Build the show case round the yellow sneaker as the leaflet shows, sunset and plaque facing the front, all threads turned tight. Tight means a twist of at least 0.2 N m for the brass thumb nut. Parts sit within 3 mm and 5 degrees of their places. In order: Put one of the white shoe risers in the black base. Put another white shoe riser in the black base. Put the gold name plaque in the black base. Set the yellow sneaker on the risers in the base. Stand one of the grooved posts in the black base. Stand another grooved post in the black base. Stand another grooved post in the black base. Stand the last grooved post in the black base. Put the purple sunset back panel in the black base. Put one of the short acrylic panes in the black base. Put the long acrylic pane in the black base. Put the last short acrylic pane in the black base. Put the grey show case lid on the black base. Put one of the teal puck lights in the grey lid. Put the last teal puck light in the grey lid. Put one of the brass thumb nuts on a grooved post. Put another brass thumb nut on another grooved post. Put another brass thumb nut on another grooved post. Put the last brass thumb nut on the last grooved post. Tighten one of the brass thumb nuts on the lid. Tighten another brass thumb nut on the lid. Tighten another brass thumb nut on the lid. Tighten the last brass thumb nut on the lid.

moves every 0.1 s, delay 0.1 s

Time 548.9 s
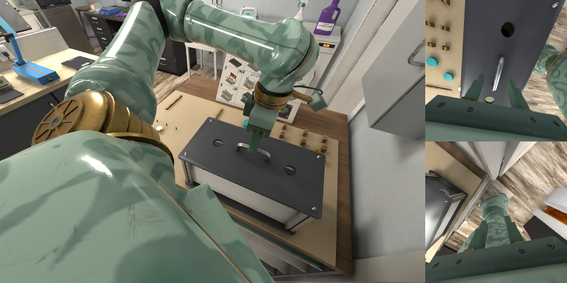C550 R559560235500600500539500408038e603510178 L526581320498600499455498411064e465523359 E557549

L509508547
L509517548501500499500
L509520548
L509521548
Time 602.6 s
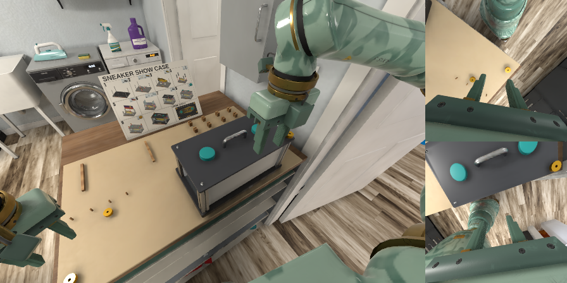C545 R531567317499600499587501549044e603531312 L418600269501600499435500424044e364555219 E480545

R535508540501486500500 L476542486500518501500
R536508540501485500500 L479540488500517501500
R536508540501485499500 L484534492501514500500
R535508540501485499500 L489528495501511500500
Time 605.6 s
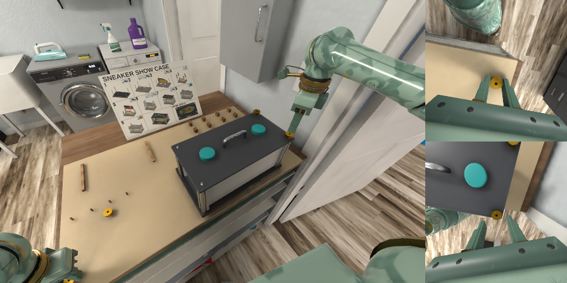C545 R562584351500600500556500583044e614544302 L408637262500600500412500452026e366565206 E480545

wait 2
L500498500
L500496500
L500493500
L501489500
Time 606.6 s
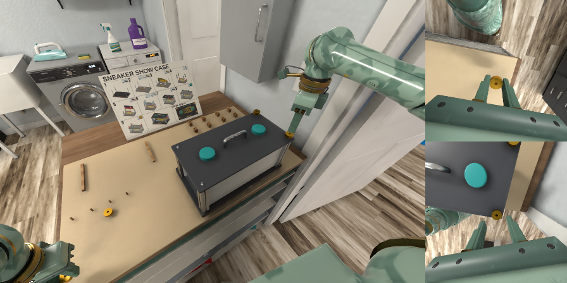C545 R562584352500600500556500583044e614544302 L411627264500600500412500452026e366563208 E480545

L539469522
L541473523
L543475523
L544476523
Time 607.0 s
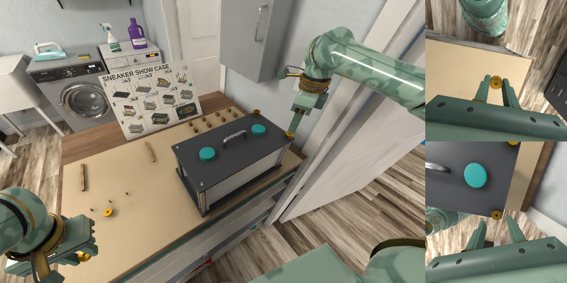C545 R562584351500600500556500583044e614544302 L429613274500600500412500452026e371565236 E480545

L544476523
L544476523
L544476523e531484549
L543476523e534483544
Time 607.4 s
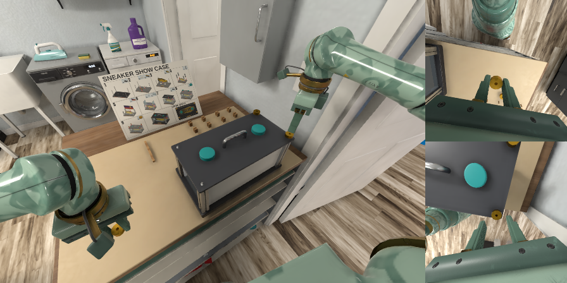C545 R562584351500600500556500583044e614544302 L446604283499600500412499452026e380559255 E480545

L543476523e536480539
L543476523e538479535
L543476523e539480530
L543476523e541481526
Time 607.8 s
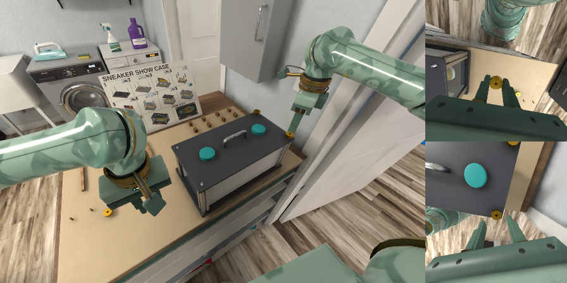C545 R562584351500600500556500583044e614544302 L467592294499600499412499452026e401548277 E480545

L541477522
L538481520
L533489518
L526498515
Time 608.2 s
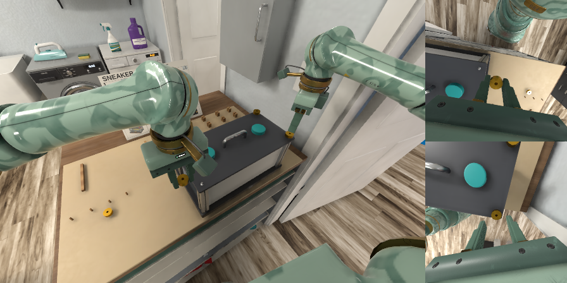C545 R562584351500600500556500583044e614544302 L483583302499600499412499452026e415541283 E480545

L515506509
L505509503
L500507500
L499503500500500499500
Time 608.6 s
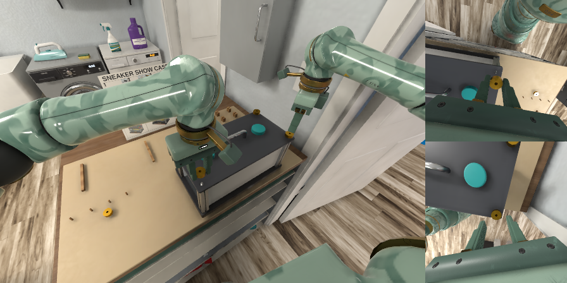C545 R562584351500600500556500583044e613544302 L490585306499600500412499452026e422542286 E480545

hold
L500500500
hold
hold
hold
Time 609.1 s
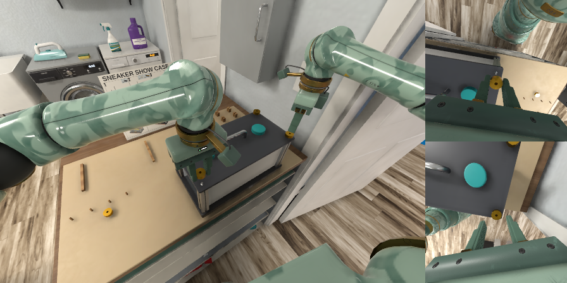C545 R562584351500600500556500583044e614544302 L490586306500600500412500452026e422543286 E480545

hold
L500501499
L500503499
L500505499
L500506499
L501505499
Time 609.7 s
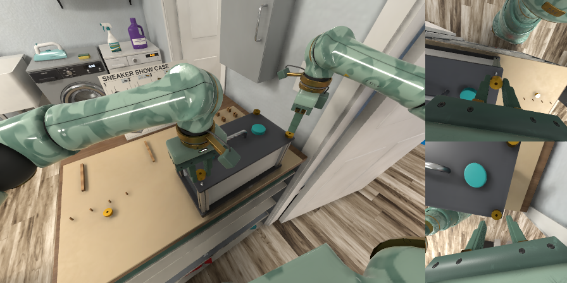C545 R562584351500600500556500583044e614544302 L490587306500600500412500452026e422545286 E480545

L501505499
L501505499
L500505499
L500505499
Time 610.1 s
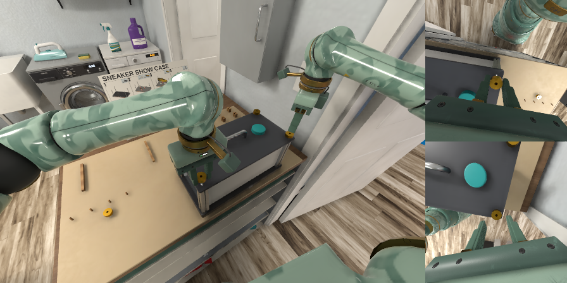C545 R562584351500600500556500583044e614544302 L491590306500600500412500452026e422547285 E480545

L500505499e500509499
L500505500
L500505500
L499504499
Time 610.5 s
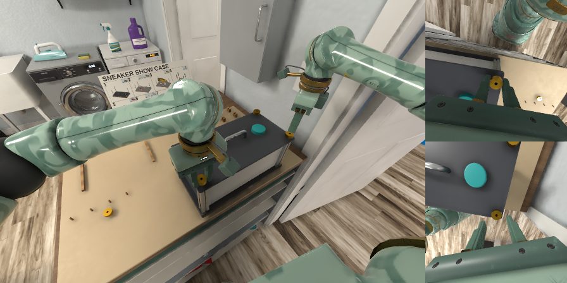C545 R562584351500600500556500583044e614544302 L491592306500600500412500452026e422550285 E480545

L499504499
L500504500
L500504500
L499502499
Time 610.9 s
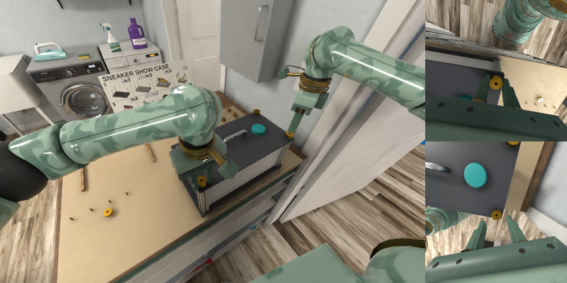C545 R562584351500600500556500583044e614544302 L491594306501600500412500452026e422551285 E480545

hold
hold
hold
L499500499500500500514
hold
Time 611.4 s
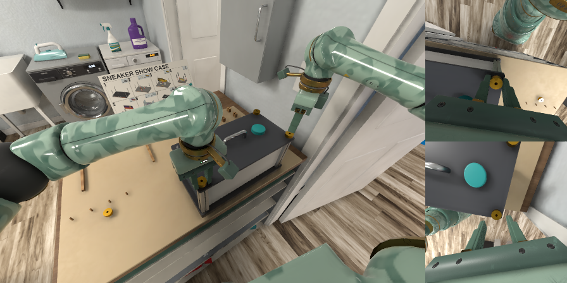C545 R562584351500600500556500583044e614544302 L491594306500600500412500452028e422552285 E480545

hold
hold
R500499500500499500500 L500498500
R500499500500490500500 L500494500
R499500500500478500500 L499488500500499500500
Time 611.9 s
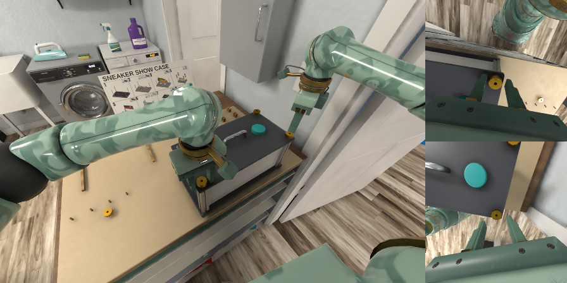C545 R562584351500600500555500583044e614544302 L491594306500600500412500452040e422551285 E480545

R500500499500465500500 L494479499500497500500
R500499499500455500500 L485475499500495500504
R500499499500450500500 L470486499500493500500
R499500499500450500500 L456503499500491500500
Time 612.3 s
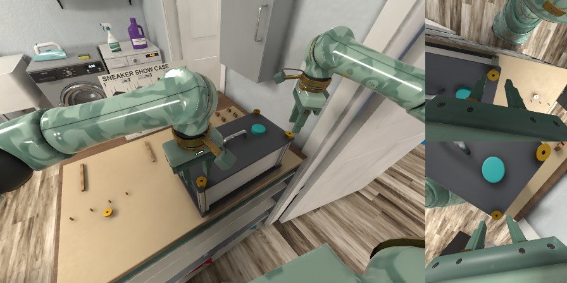C545 R562584352500600500500500600044e613546302 L486586306500600500415500447044e415543284 E480545

R499500500500450500500e498509501 L450515499500491500500e459514482
R499499500501449500500 L451521499500491501500e461520479
R500499500501450500500 L453523498499490501500e463520476
R501499499500450500500 L453524498499490501500e466520474
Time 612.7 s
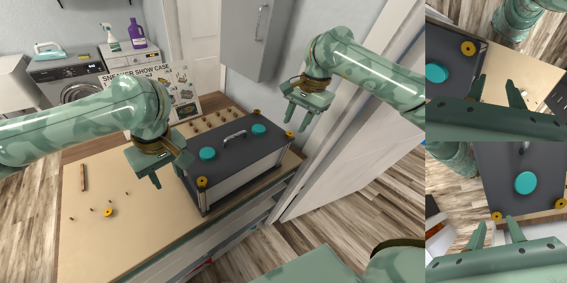C545 R562584351500600500438500578044e613548303 L468591306500600501422501437044e402549277 E480545

R500500499500450500500 L453524499500490500500
R500500500500449500500 L452524499500490500500
R500499500501450500500 L452524499500491501500
R500499499501450500500e499503500 L453524499500491501500
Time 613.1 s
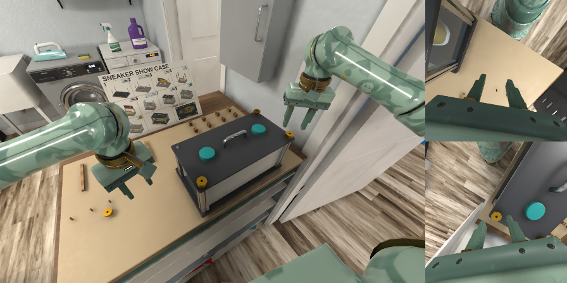C545 R563584352500600499400500504044e611552303 L444603306501600500434500425044e385559261 E480545

R500500499500449499500e500500500 L454523498500490501500
R500500500500450499500e501497500 L454523498500490501500
R500500500500450500500 L457524499500491500500
R501499500500450500500e500501500 L461524499500492500500
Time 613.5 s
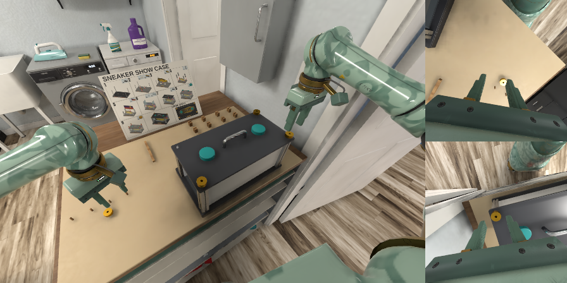C545 R562584352500600500419500442044e611552304 L427612305500600500444500417044e379564251 E480545

R500499499500456500500 L470523499501493501500
R500500499500464500500 L479522499501494501500
R500506501500479500500 L489518500
R500512502500493500500 L496512500500498500500
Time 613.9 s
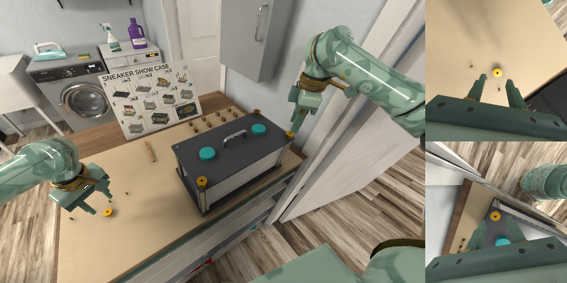C545 R562584351500600500475500403044e611554304 L412624305500600500454500411044e376569242 E480545

R500517502 L500506500
R500520501 L501502500
R500517500
R500511499 L500500499
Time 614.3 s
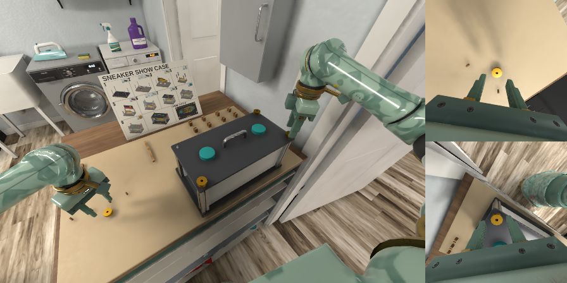C545 R562591352500600500478500403044e611558303 L412626305500600500455500411044e376570242 E480545

R500506499
hold
R500500500
R500500500
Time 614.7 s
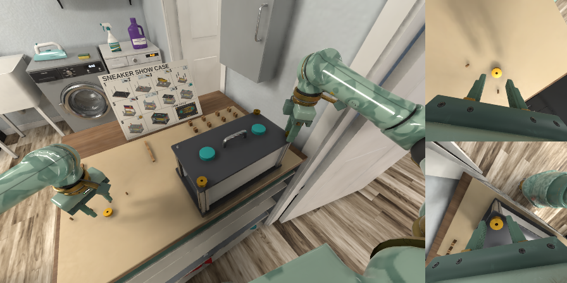C545 R562594352500600500477500403044e611559302 L412626305500600500455500411044e376570242 E480545

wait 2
L501504499
L502509499
L502515499
L502518498
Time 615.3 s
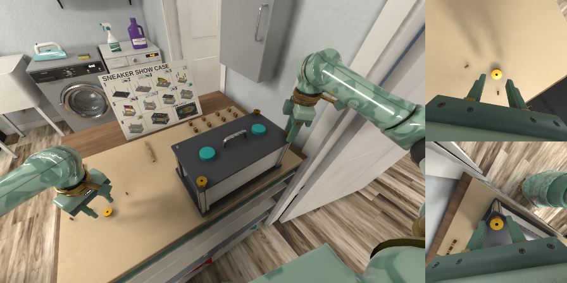C545 R562594352500600500477500403044e611559302 L412628305500600500455500411044e376571242 E480545

L501518499
L500515499
L501510500
L500506500500500500460
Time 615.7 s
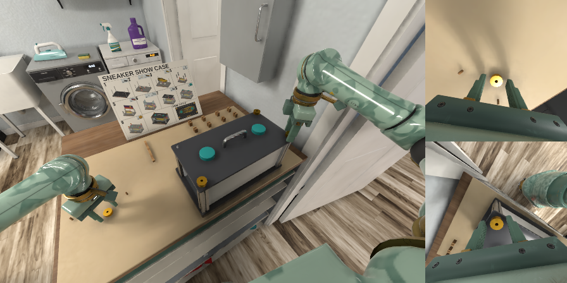C545 R562594352500600500477500403044e611559302 L413636304500600500455500411044e378576241 E480545

L500501500500500500460
L500498499500500500460
L500497499500500500490
L500498500501500500490
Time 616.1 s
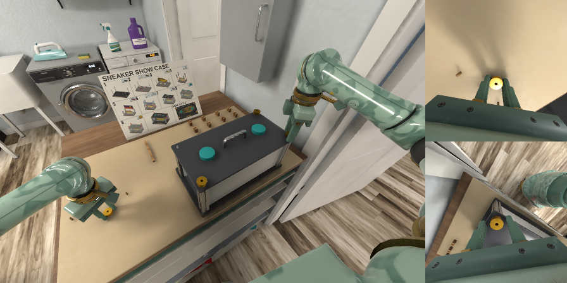C545 R562594352500600500477500403044e611559302 L413637304500600500455500411025e378576241 E480545

L500499500501500500490
L500500499500500500500
hold
hold
hold
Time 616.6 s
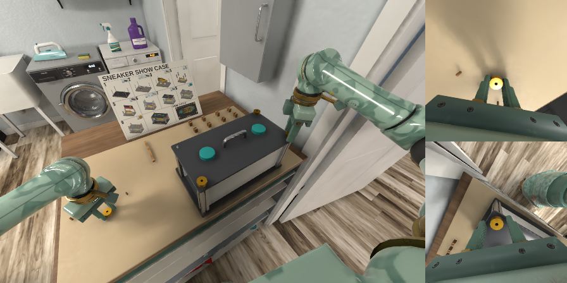C545 R562594352500600500477500403044e611559302 L413637304500600500455500411025e378576241 E480545

L500497500
L500495500
L500493500
L501490500500498500500
L504480502500494500500
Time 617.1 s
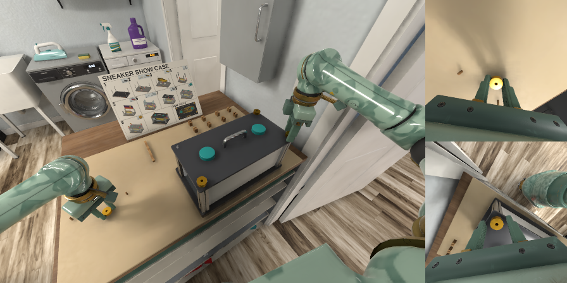C545 R562594352500600500477500403044e611559302 L413635305500600500455500411025e377574241 E480545

L509470505500489500500
L517465511500484500500
L525464515499482500500
L530466518499481500500
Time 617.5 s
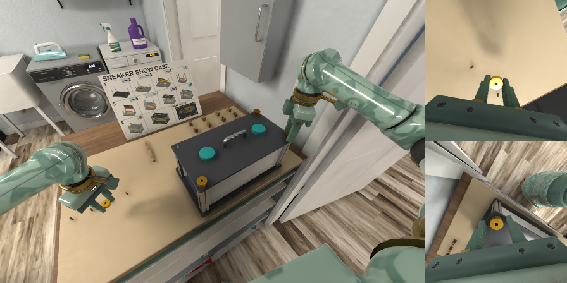C545 R562594352500600500477500403044e611559302 L418622308500600500473500404025e379567249 E480545

L532469519500481500500
L534470520500481500500
L535471520500481500500
L535473520500481500500e524481529
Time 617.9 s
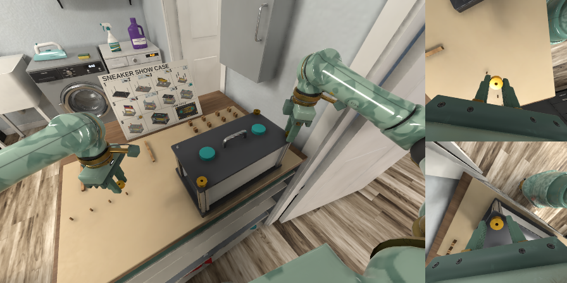C545 R562594352500600500477500403044e611559302 L431610315500600500498500400025e384560260 E480545

L534473521500481499500
L534472521501481499500
L535472521501481500500
L535472520500482500500
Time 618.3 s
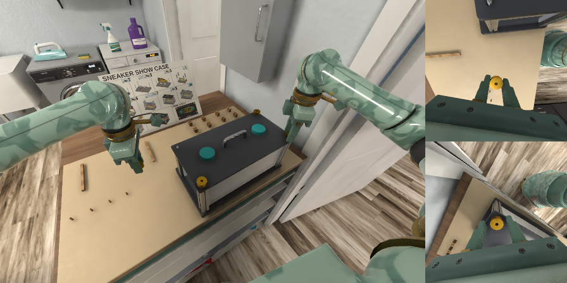C545 R562594352500600500477500403044e611560302 L446598325500600500526500404025e395550273 E480545

L535472520500482500500
L533475520501482500500
L531478519501483500500
L527486516501486499500
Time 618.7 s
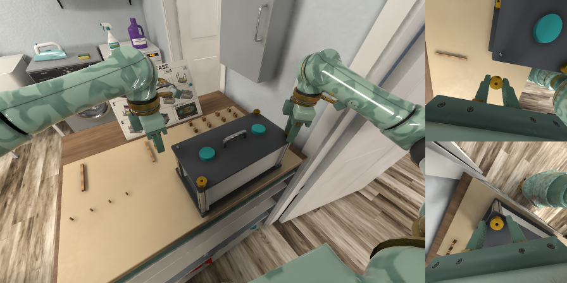C545 R562594352500600500477500403044e610560302 L461587334500600500552500415025e411539282 E480545

L522494512501489499500
L512503507500493500500
L504508503500496500500
L500507500
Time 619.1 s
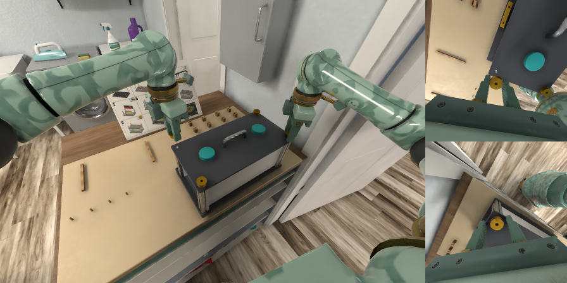C545 R562594352500600500477500403044e610560302 L470584339500600500566500425025e422535285 E480545

hold
L500500499
hold
hold
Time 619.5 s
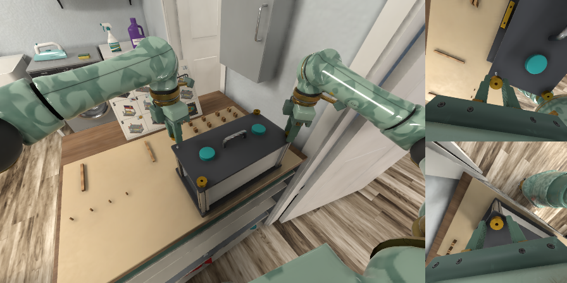C545 R562594352500600500477500403044e610560302 L470586339500600500567500426025e422536285 E480545

hold
L500501499
L500503499
L500505499
L500506499
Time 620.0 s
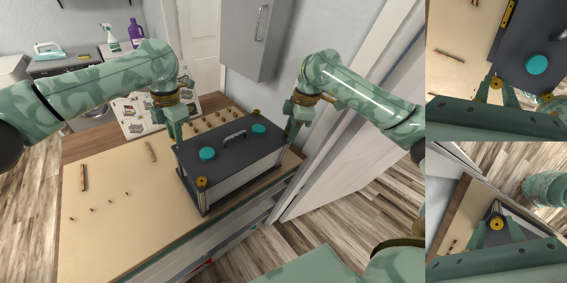C545 R562594352500600500477500403044e610560302 L470587339500600500567500426025e422537285 E480545

L499506499
L499505499
L500504500
L500505500
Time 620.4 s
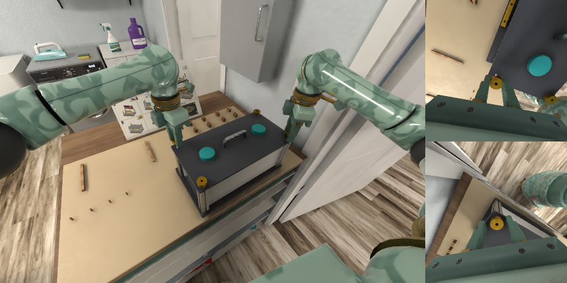C545 R562594352500600500477500403044e611560302 L470590339500600500567500426025e422539285 E480545

L500505499
L500505499
L500505499
L500505499
